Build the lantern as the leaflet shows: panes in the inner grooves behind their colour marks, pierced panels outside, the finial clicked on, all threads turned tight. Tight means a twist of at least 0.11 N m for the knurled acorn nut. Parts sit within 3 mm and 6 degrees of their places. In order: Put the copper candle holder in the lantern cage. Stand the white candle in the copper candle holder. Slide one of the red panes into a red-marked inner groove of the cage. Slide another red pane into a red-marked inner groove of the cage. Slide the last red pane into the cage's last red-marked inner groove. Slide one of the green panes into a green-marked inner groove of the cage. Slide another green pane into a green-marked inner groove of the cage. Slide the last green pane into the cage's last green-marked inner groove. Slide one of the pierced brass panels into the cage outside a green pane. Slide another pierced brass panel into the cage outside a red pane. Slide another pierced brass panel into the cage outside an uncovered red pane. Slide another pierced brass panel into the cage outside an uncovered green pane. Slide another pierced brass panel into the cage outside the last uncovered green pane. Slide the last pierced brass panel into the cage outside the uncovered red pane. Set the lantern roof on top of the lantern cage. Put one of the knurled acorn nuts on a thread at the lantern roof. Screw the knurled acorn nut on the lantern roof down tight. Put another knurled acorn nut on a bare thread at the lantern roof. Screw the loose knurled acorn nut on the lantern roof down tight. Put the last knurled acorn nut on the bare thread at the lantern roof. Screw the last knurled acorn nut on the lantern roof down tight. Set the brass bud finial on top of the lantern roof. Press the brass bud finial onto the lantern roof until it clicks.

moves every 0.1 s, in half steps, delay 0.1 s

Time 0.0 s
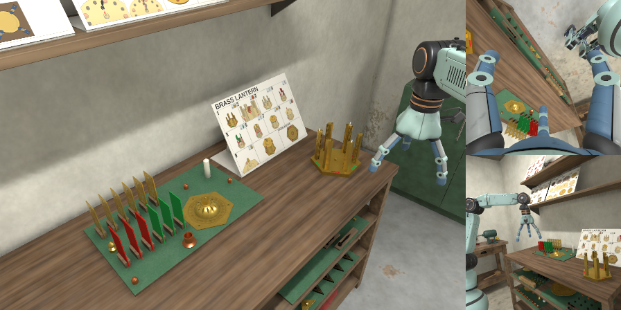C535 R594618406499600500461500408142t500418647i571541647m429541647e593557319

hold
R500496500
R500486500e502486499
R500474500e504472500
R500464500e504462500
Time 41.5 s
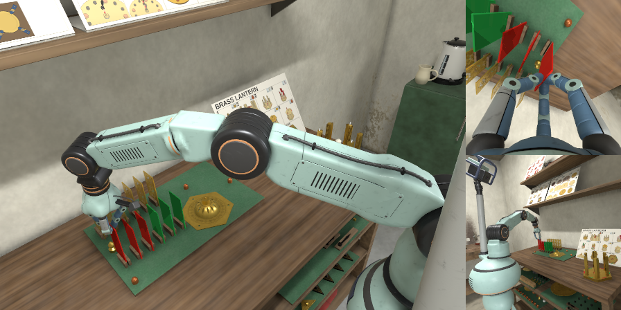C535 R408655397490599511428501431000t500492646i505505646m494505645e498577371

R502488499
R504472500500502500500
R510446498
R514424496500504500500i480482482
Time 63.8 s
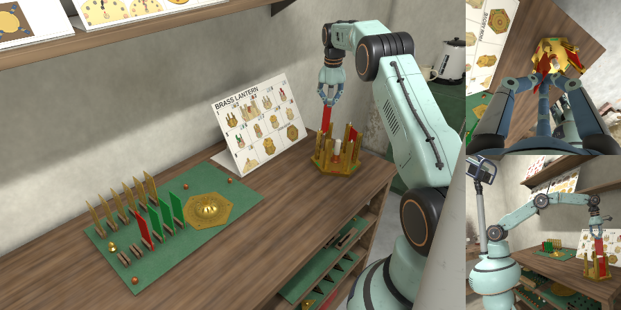C535 R579636522505600505571501429000t500491646i505504645m495504645e579562432

R499558498
R500556500
R502558499
R501558497501502502500
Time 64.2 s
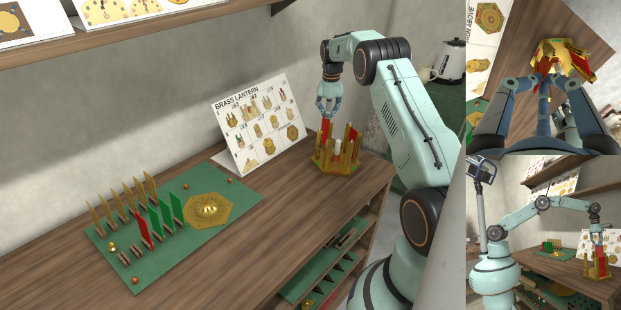C535 R579649522505600505571501429000t500491646i505504645m495504645e579566433

R499554498
R499542498
R499528498
R499512498
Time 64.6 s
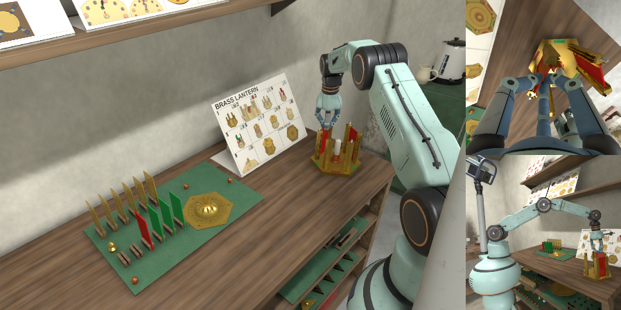C535 R579659521504600506570501429000t500491646i505504645m495504645e579569435

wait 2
R497500499t500510495i487492492m512492492
Rt500501500i499500500m501500500
Rt500498500i502501500m498501500
Rt500496499i503502499m497502499
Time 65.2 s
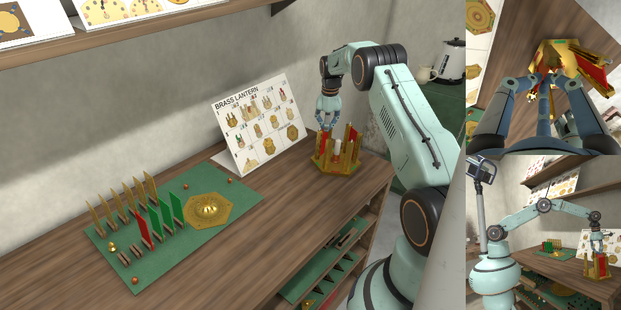C535 R579660521504600506570501429001t500490646i507505646m494505646e579570435

Ri503501499m497501499
Rt500498500
Rt500500501
Ri502501501m497501501
Rt500499500i503501501m497501501
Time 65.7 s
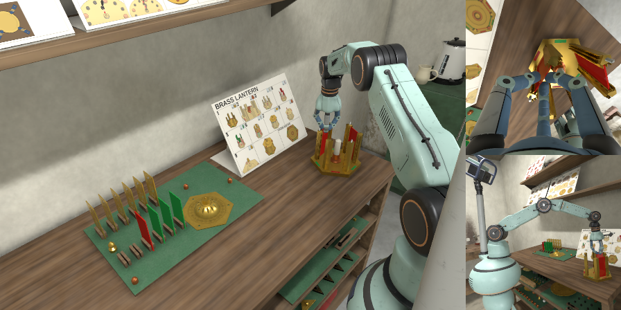C535 R579660521504600506570501429008t500486646i510506645m491506645e579570435

Ri503501501m497501501
R501492502m497501501
R501480502i501501500
R499464498
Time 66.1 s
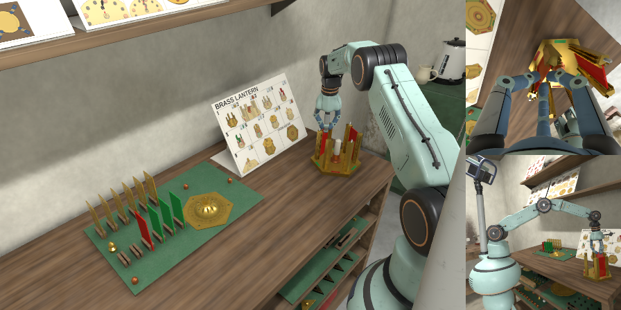C535 R579659521504600506570501429013t500485646i513507646m488508646e579570435

R498450496500498500500t500499501
R487454490499488498500t500498501i502501500m498501500
R469470479499474498500
R450486465497458497500
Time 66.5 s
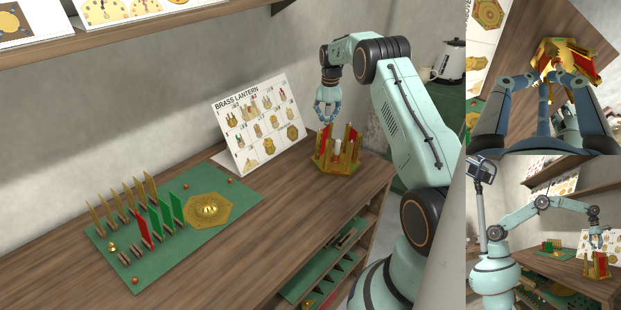C535 R576649519504600506577501436016t500484647i514508646m486508646e577562431

R433494453497442497500
R424498446497434497500
R421498445495434498500
R421500445495434498500
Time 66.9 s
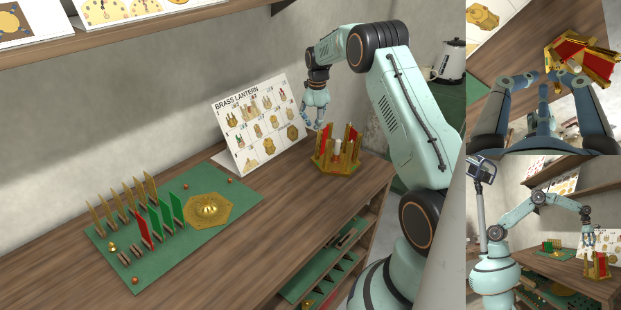C535 R560648508504600506597498478018t500483647i515508646m485509646e569553425

R421500445497432497500
R420500443497430497500
R420498443495432498500
R421500445495432498500
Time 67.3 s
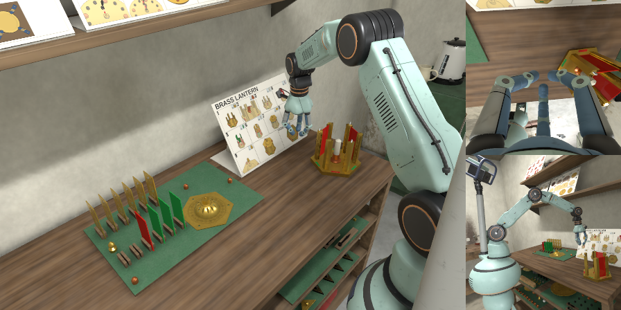C535 R545649497504600505597495523018t500483647i515508646m485509647e564548419

R421500445495432498500
R423500444496432500500
R423500444496432500500
R421498445497432499500
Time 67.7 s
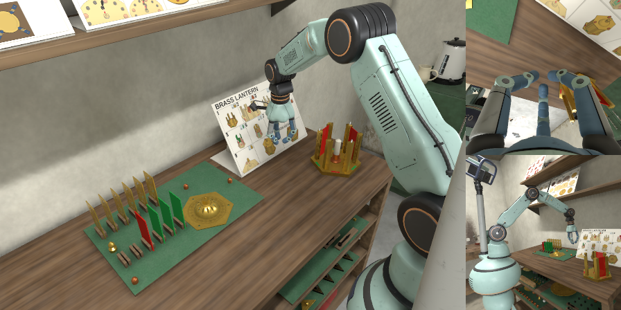C535 R525648483502600504568495573018t500483647i515508646m485509647e554543411

R419498446497432499500
R421500445497434497500
R422500447497434497500
R421500445496432500500
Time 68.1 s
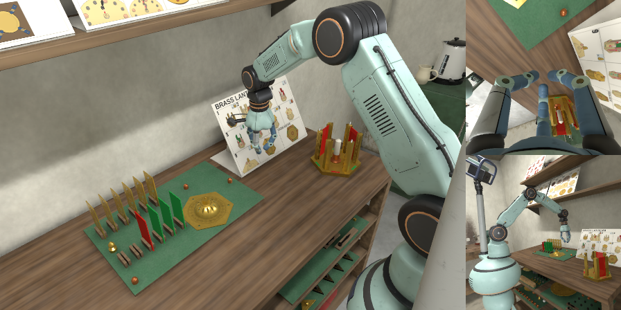C535 R510648473503600504529495596018t500483647i515508646m485509647e549542407

R421500445496432500500
R423500444497432499500
R421500445497432499500
R421498445497432499500
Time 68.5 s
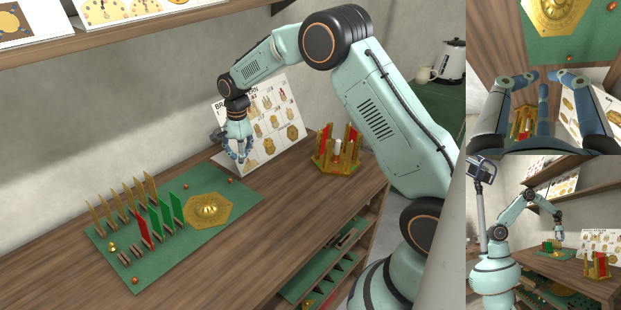C535 R493648460502600503477498597018t500483647i515508646m485509647e541542401

R421500445496432500500
R421500445496432500500
R422500447498434501500
R422500447498434501500
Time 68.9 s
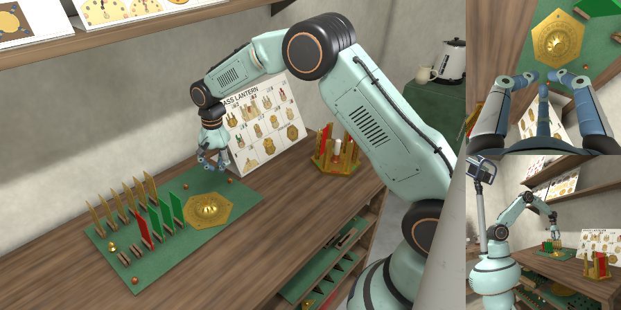C535 R475648448501600502431500572018t500483647i515508646m485509647e533544397

R421500445497432499500
R419500446497430499500
R422500447498432501500
R422500447498434501500
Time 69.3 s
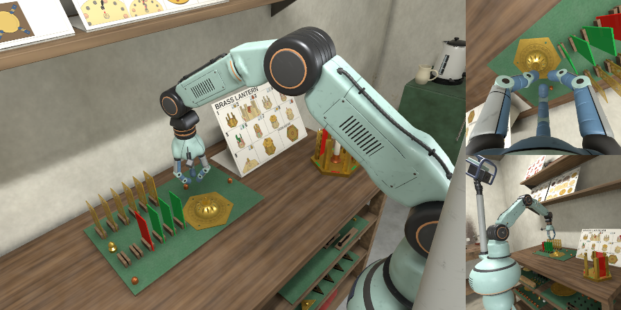C535 R458648436501600501404501528018t500483647i515508646m485509647e524549392

R421500445498434501500
R421500445498432501500
R421500445498432501500
R424500446498434501500
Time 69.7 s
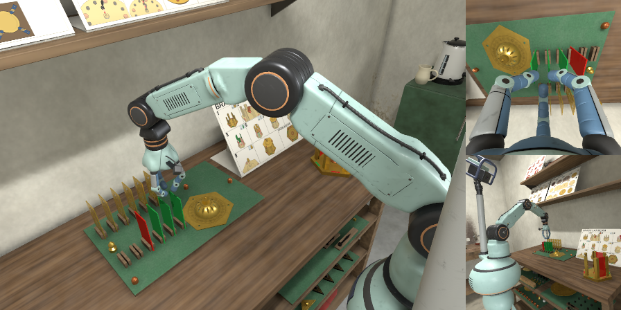C535 R440648424501600500403501477018t500483647i515508646m485509647e515556387

R425500448498436501500
R435510457498444501500
R451524467498458501500
R470532481501476502500
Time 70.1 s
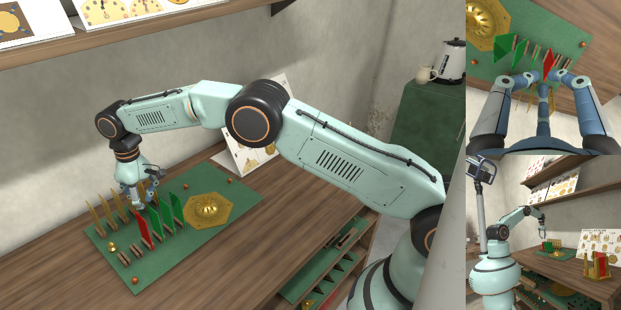C535 R425649413501600499422500437018t500483647i515508646m485509647e505569382

R487534490501488502500
R497524497
hold
R500502500
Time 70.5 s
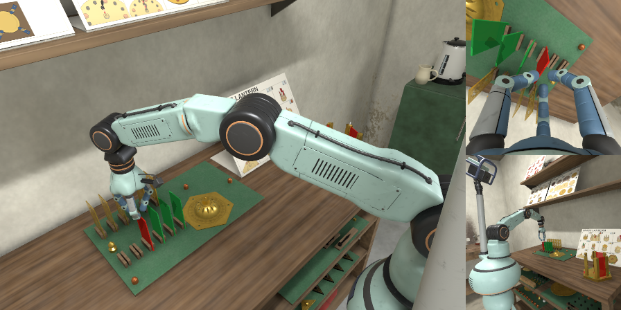C535 R423655411501600500428500431018t500483647i515508646m485509647e502575381

hold
hold
R501506502
R501514502
R501520502
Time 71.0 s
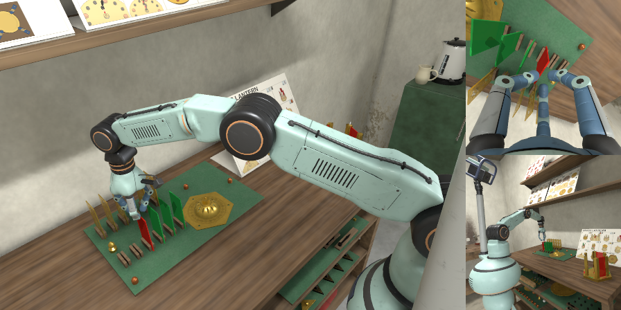C535 R423656411500600500428500431018t500483647i515508646m485509647e502575381

R501524502t500506500i496498500m504497500
R501520502
R498514501t500506500i496498500m504497500
R500508500t500506500i496497500m505498500
